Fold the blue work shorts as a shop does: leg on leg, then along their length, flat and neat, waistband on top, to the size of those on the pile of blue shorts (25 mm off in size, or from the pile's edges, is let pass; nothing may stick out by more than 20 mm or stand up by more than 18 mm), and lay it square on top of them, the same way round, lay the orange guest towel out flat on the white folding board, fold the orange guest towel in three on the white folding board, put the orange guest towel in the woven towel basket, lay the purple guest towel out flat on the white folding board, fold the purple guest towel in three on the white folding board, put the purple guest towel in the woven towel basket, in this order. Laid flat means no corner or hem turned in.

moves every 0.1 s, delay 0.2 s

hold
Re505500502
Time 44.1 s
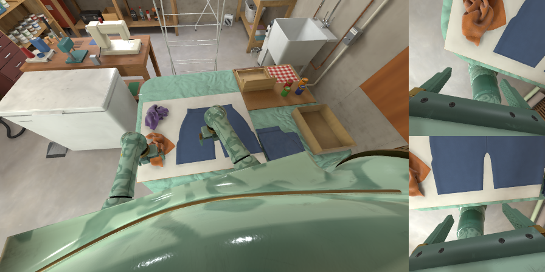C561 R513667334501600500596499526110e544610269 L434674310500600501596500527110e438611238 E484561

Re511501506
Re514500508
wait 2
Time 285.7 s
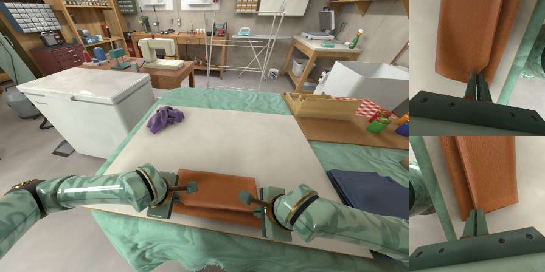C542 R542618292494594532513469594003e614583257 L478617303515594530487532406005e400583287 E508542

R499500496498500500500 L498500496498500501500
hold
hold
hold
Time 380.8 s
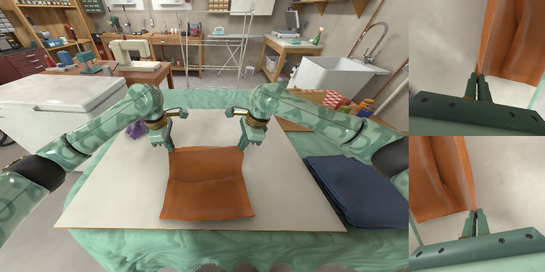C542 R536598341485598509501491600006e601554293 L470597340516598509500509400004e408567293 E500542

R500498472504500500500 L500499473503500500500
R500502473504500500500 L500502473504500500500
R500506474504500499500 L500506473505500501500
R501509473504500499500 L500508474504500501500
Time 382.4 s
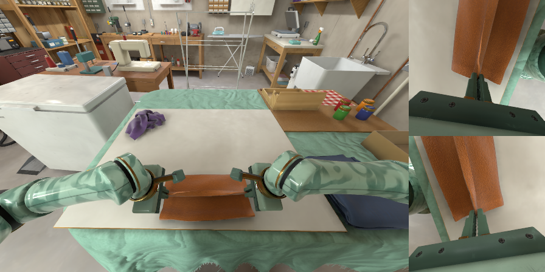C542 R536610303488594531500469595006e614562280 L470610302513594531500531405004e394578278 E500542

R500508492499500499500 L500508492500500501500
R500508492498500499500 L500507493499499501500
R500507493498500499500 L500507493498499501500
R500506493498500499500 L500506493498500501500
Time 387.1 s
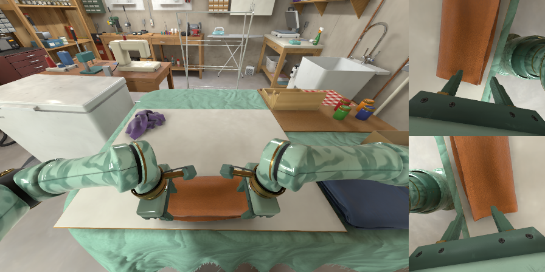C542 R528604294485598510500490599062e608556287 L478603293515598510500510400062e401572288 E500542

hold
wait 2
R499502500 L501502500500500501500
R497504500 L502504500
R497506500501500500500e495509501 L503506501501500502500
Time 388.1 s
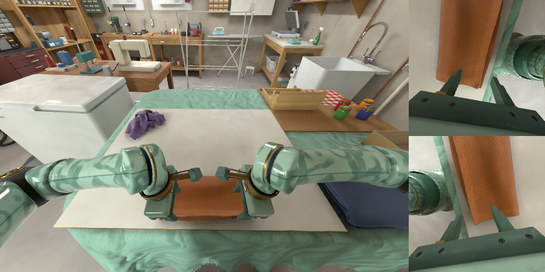C542 R526606294486598511500489599065e606558288 L480606294512599511500511401065e404572289 E500542

R495516500500500498500 L503516500501499505500
R497517500 L502517500501499505500
R499517500501500499500 L501517500500500505500e508510498
R500516500 L500515500500500503500
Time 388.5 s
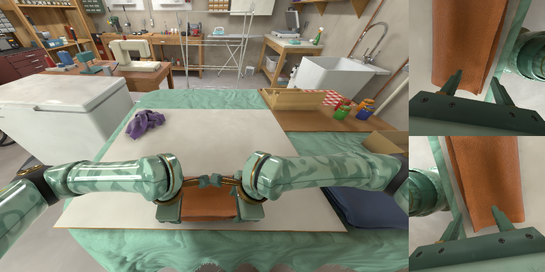C542 R524613294489599511500489599065e603562289 L482613294504599512500512401065e409574291 E500542

R500513500 L500514499
R500511499 L500512499
R500509499 L500509500
R500507500 L500507500
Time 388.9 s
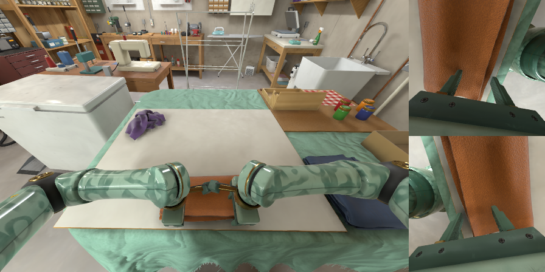C542 R524620295490599512500488599065e602567288 L482620294500599512500512401065e411579289 E500542

R500505500 L500505499
R500503499 L500503500
hold
hold
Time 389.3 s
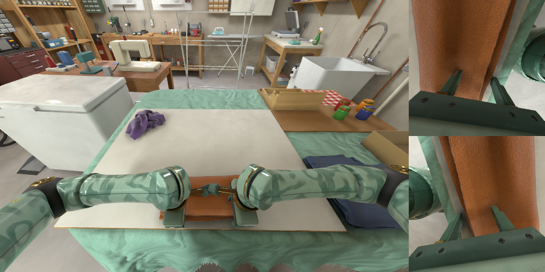C542 R524623295489599512500488599065e602570287 L482623294500599512500512401065e411581288 E500542

R500502500500500500496 L500502500500500500496
hold
R500502501500500500492 L500502500500500500494
R500502502501500500500 L500502501
R500501501501501500495 L500502500501500500493
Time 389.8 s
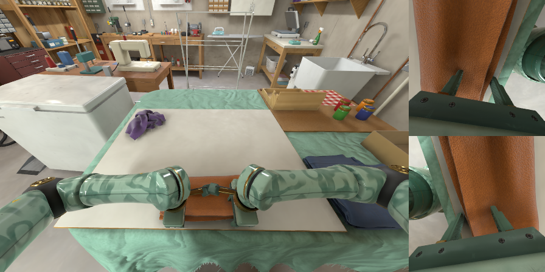C542 R524623295490599512500487599061e602570287 L482623295500599513500513401062e411581288 E500542

R500502502501501500500 L500502501
R500501501501500500492 L500502500500500500494
R500501502502500500500 L500502501501500500500
R500501501502500500496 L500502500501500500495
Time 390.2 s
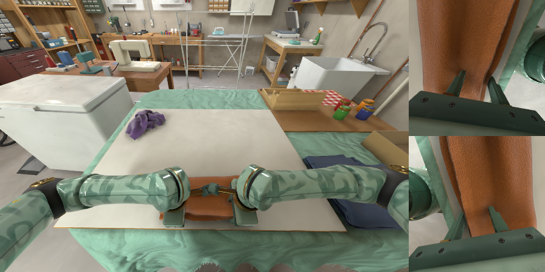C542 R524623295490598514500486599052e602570287 L482623295500599515500515401050e411581287 E500542

R500501502 L500502500501500500500
R500501501501500500494 L500502500501500500494
R500501501502500500500 L500502501501500500500
R500501501502500500494 L500502500501500500494
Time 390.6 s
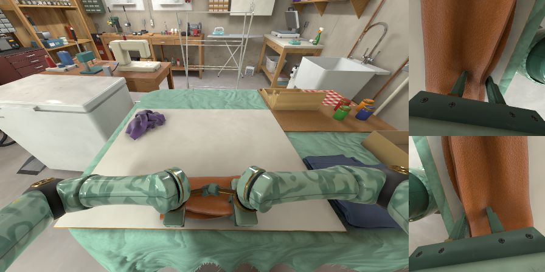C542 R524623296490598517500483599041e602570287 L482623296500598518500518402041e411582287 E500542

R500501501503500500500 L500502500502500500500
R500501501503500500495 L499502500502500500494
R500501501503500500500 L499502500503500500500
R500501501503500500494 L500502500503500501494
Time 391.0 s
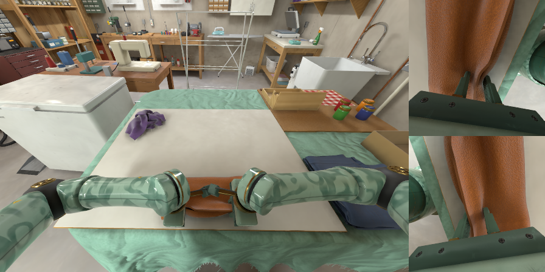C542 R524623297490597520500480598030e602570287 L482623297500598521500521402030e411582287 E500542

R500501501504500500500 L500502500503500501500e501506497
R501501500504500500490 L500502500504500500490
R500501500503500500500 L500501500
R500501500501500500493 L499501499500500500492
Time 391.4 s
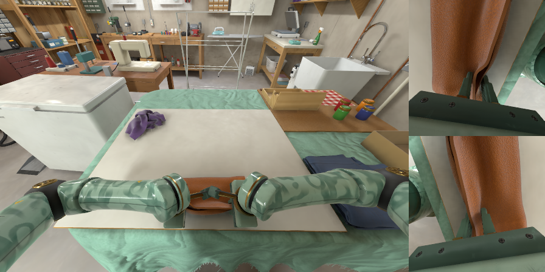C542 R524623298490596526500473596020e602571286 L482623298500596527500527404021e411583286 E500542

R501500499500500500493 L499501499499500500492
R501500499499500500494 L500501499499500500494
R500500499499500500494 L500501499500500501494
R500500500500500499494 L499501499500500501494
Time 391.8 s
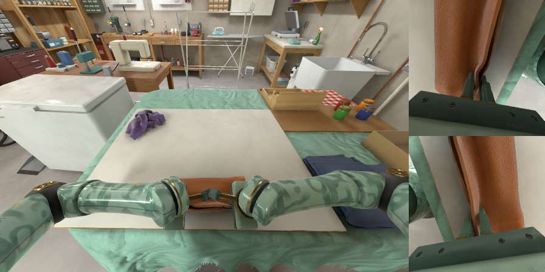C542 R524623298489595530500470595012e602572286 L482622298500596529500529404012e411584286 E500542

hold
hold
L500501500499500500500
hold
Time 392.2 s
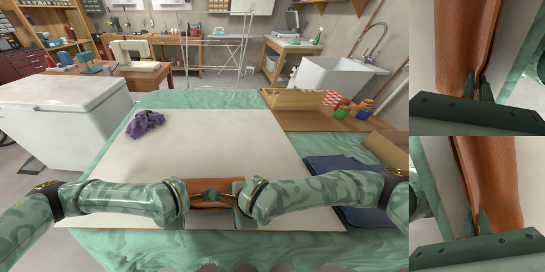C542 R524623298490595530500470595011e602571286 L482622298500595530500530405011e412583286 E500542

R500496500 L499497500
R500491501 L499492500
R500488502 L500489502
R501486503 L500487503
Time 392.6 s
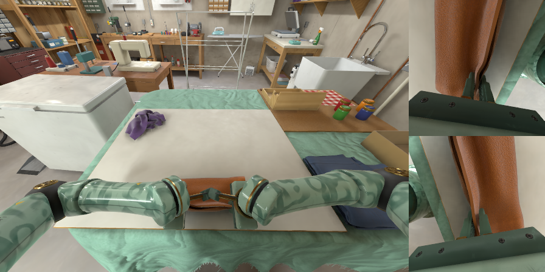C542 R524622298490595530500470595011e602571287 L482621298500596529500529404011e411583287 E500542

R501485503 L500485504
R500484503 L500483504
R500484503 L499483505
R500482503500501500500 L499482506501501500500
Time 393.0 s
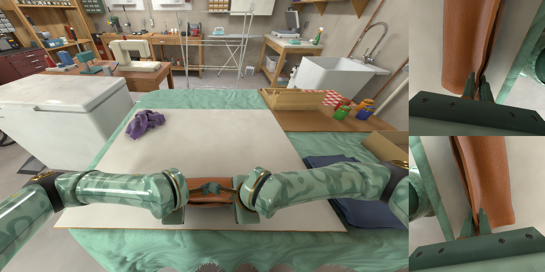C542 R524616299490595529500470596011e602567288 L482616299500596529500529404010e412578290 E500542

R501480504501502500500 L500480506501502500500
R501478505501504500500 L501478508502504500500e501486507
R501476505502505500500 L501475510502505500500e500486506
R501474505502505500500 L501474511502504500500e500483506
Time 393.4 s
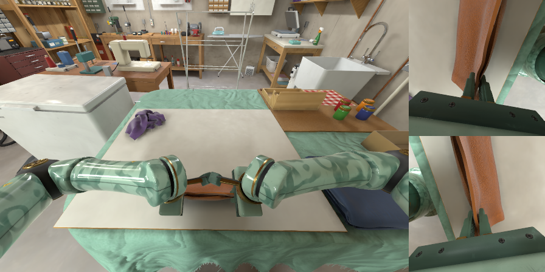C542 R524608301490595530501470595011e601560291 L482608301501596529499529404010e412570294 E500542

R501473506502505500500 L501473513502504500500e500482506
R502473506502505499500 L502473514502505500500e501482506
R502474506501504499500 L502474515502505500500e501484506
R502477506501504500500 L502477514502504500500e501487504
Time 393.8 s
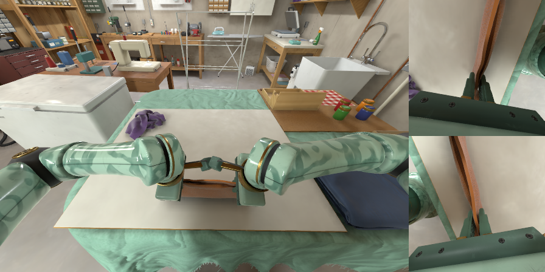C542 R524597304492594533508467594011e600551294 L483596307503595532493532405010e412563297 E500542

R501487503501503500500 L501486508e501493502
hold
L499500500501501500500
R500499500
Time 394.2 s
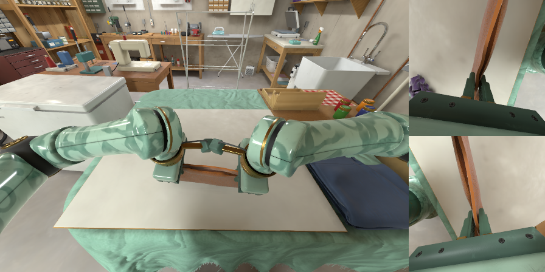C542 R525588306494594535513466593011e600542295 L484588312505594533488534407010e412558298 E500542

hold
hold
hold
hold
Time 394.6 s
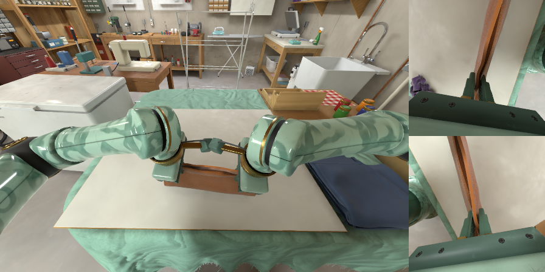C542 R525588306495594535513466593011e600542295 L484587312505594534487534407010e412558298 E500542

hold
hold
hold
hold
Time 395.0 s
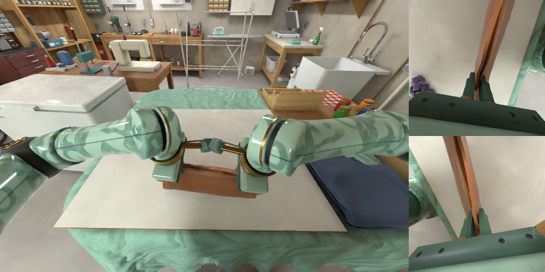C542 R525588306495594535513466593011e600542295 L484587312505594534487534407010e412558298 E500542

L500499499
hold
hold
hold
